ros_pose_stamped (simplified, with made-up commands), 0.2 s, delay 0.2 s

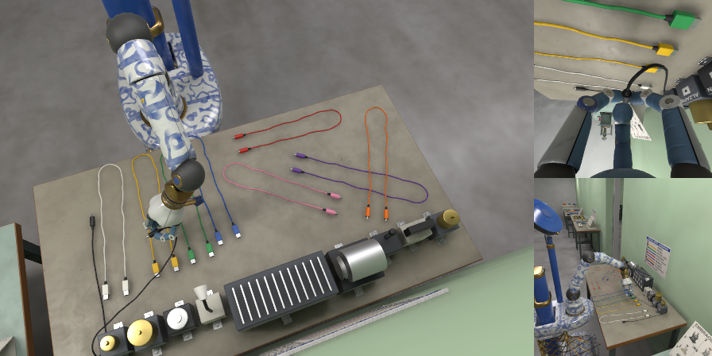R 518 -103 106, 10 -54 -83, 92 -26 28, 14, tips 0 -8 146, 10 13 142, 18 -10 95. Base. Camera 866 69 1086, -37 15 -92, 33 94 2
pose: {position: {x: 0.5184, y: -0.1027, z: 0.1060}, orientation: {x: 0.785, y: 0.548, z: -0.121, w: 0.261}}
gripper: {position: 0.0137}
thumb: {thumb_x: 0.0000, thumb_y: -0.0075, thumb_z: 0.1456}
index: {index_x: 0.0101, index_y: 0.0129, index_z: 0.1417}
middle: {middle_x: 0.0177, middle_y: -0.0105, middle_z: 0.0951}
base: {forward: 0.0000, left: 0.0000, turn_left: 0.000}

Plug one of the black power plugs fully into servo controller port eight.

pose: {position: {x: 0.5392, y: -0.0574, z: 0.1093}, orientation: {x: 0.693, y: 0.662, z: -0.077, w: 0.275}}
gripper: {position: 0.0000}
thumb: {thumb_x: 0.0000, thumb_y: 0.0054, thumb_z: 0.1379}
index: {index_x: -0.0021, index_y: -0.0046, index_z: 0.1309}
middle: {middle_x: 0.0180, middle_y: -0.0107, middle_z: 0.0951}
base: {forward: 0.0000, left: -0.0001, turn_left: 0.000}
